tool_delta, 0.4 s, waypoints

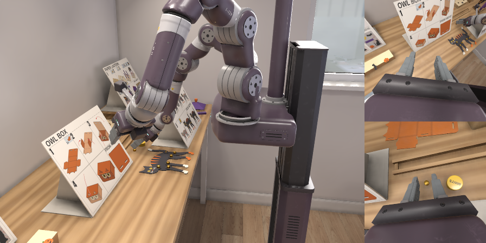R -226 641 1480, -71 69 13, 18 0 98, 33. L -164 345 854, -43 67 60, 81 0 58, 50. Base. Camera 1478, 0 33 94, 100 0 0

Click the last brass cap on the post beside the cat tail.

R496500514500500500500 L500500500 B500500500
